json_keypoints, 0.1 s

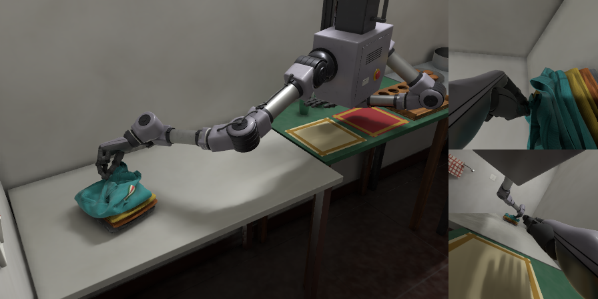R 108 -39 862, 9 60 -80, 36 72 59, 29, tips 55 104 74, 30 143 97, 5 154 102, -20 144 98, -44 122 85. L 395 869 914, -25 67 -69, -90 -43 -9, 0, tips 14 -40 126, 21 -51 126, 5 -44 124, -12 -43 56, -28 -40 51. Base. Camera -676 1438 1703, 58 -63 -52, -74 -67 -2
{"right": {"points": [96.8, -110.7, 958.0, 98.9, -56.9, 847.9, 116.9, -21.1, 876.8], "thumb": [55.3, 103.9, 74.0], "index": [30.2, 142.8, 97.4], "middle": [5.0, 153.7, 102.2], "ring": [-20.1, 144.4, 97.9], "little": [-44.3, 122.0, 85.3]}, "left": {"points": [425.1, 788.3, 997.1, 385.8, 864.9, 912.9, 403.7, 873.5, 914.7], "thumb": [13.8, -39.8, 125.7], "index": [20.7, -51.2, 125.8], "middle": [5.0, -43.8, 123.7], "ring": [-11.8, -43.2, 55.8], "little": [-27.7, -39.9, 50.6]}, "base": [0.0, 0.0, 0.000]}

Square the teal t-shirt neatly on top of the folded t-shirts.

{"right": {"points": [96.8, -110.8, 958.3, 99.0, -56.9, 848.3, 116.9, -21.4, 877.0], "index": [30.2, 142.6, 97.6], "middle": [5.0, 153.4, 102.4], "ring": [-20.1, 143.7, 97.9], "little": [-44.3, 122.0, 85.4]}, "left": {"points": [424.9, 786.8, 993.0, 385.4, 863.4, 908.9, 403.8, 872.2, 910.8], "thumb": [17.1, -64.1, 116.3], "index": [19.9, -37.0, 119.8], "middle": [5.0, -36.9, 119.3], "ring": [-11.6, -42.6, 55.7], "little": [-27.4, -39.9, 50.8]}}
